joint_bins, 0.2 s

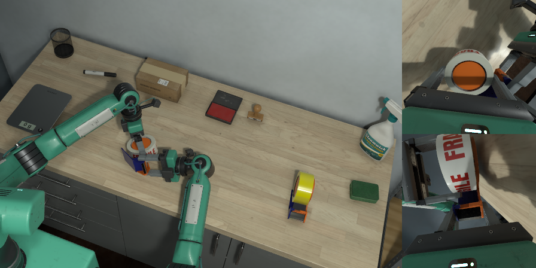R joints 31 11 -14 79 -86 94 30, 605 -57 79, -20 95 -23, -20 -27 -94, 57. L joints 60 3 -45 60 -118 102 164, 688 -10 70, -19 -30 -93, -81 -49 32, 103. Torso joints 721. Camera -157 -453 1475, 56 15 -81, 34 -94 6

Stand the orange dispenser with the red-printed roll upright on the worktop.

128 128 128 128 128 128 128 110 128 128 128 127 128 128 130 215 128
